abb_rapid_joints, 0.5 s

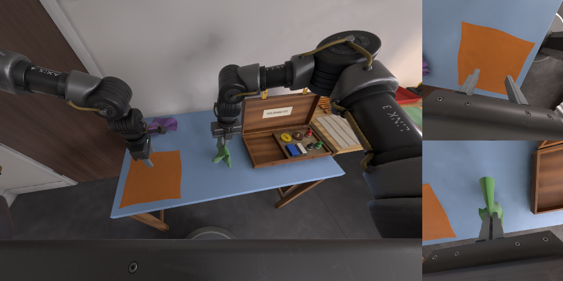R joints 101 7 -110 96 -70 9 167, 503 -57 151, 0 0 -100, 20 -98 0, 3. L joints 112 33 -126 126 -61 1 98, 428 248 152, 0 0 -100, -98 -18 -1, 56. Torso joints 738. Base. Head 0 52. Camera 126 0 647, 62 0 -78, 0 -100 0
T_ROB_R: MoveAbsJ [101.3,6.9,-109.7,96.3,-70.3,9.0,167.5], vmax, fine, tool0;
T_ROB_R: g_MoveTo 3.0;
T_ROB_L: MoveAbsJ [112.2,33.3,-126.1,126.5,-60.7,1.4,97.8], vmax, fine, tool0;
T_ROB_L: g_MoveTo 56.4;
Set_torso [737.9];
Set_base [0.0,0.0,0.0];
Set_head [-0.1,51.6];

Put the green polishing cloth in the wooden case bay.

T_ROB_R: MoveAbsJ [99.4,12.1,-110.9,95.7,-68.3,8.0,162.7], vmax, fine, tool0;
T_ROB_R: g_MoveTo 1.9;
Set_head [0.0,51.6];
